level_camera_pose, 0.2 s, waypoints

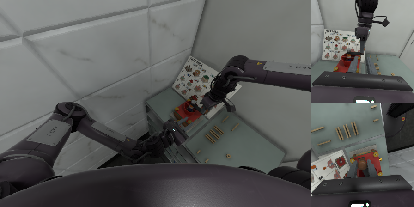R 285 523 320, 0 100 0, -90 0 -44, 28. L 162 483 230, 78 17 60, 61 0 -79, 26. Base. Camera 741, 0 82 58, 100 0 0
R571631330500600500410500456028 L540621307578517560561500421026 B500500500

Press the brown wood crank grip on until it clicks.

R571631330500600500410500457000 L540621307578517560561500420026 B500499500
